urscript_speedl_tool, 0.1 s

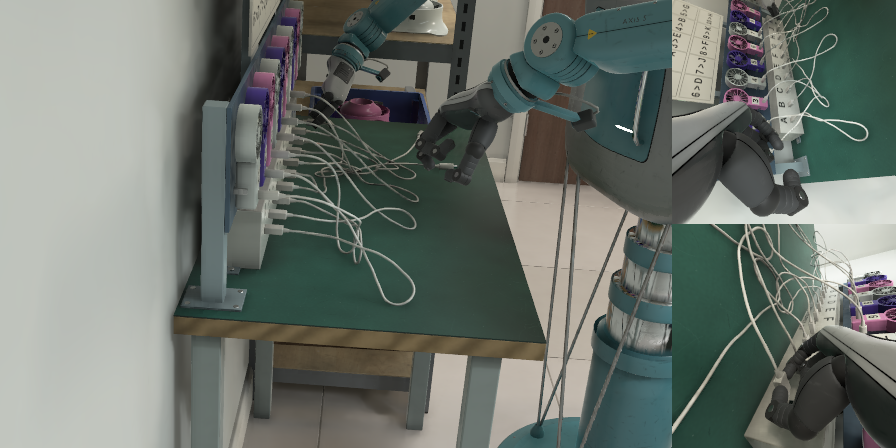R -14 564 1832, -54 84 2, -4 0 -100, 5, tips 18 33 106, 18 60 108, 6 46 62. L 146 404 1123, -43 87 -24, 48 -1 -88, 18, tips 17 -24 106, 17 -70 108, 7 -44 75. Base. Camera 605, 2 39 92, 100 -6 0

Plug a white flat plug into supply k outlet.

speedl(in_tool([-0.011, 0.002, 0.007, 0.00, 0.00, 0.00]), a=5) # right
rq_move(255) # right
set_thumb([0.000, 0.000, 0.000]) # right
set_index([0.000, 0.000, 0.000]) # right
set_middle([0.000, 0.000, 0.000]) # right
speedl(in_tool([0.000, 0.000, 0.000, 0.00, 0.00, 0.00]), a=5) # left
rq_move(208) # left
set_thumb([0.000, 0.000, 0.000]) # left
set_index([0.000, 0.000, 0.000]) # left
set_middle([0.000, 0.000, 0.000]) # left
set_base([0.000, 0.000, 0.00])
